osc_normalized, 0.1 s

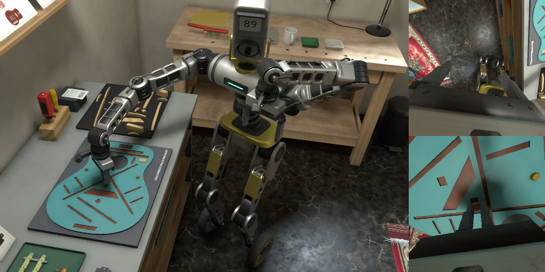R 606 -251 51, 3 5 -100, -23 -97 -6, 16. L 342 266 425, 0 0 -100, 0 -100 0, 110. Base. Camera 1200 729 1181, -60 -48 -64, -65 76 3

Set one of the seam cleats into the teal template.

[0.005, 0.004, -0.009, 0.004, -0.004, -0.005, 1.00, 0.000, 0.000, 0.000, 0.000, 0.000, 0.000, -1.00, 0.000, 0.000, 0.000]
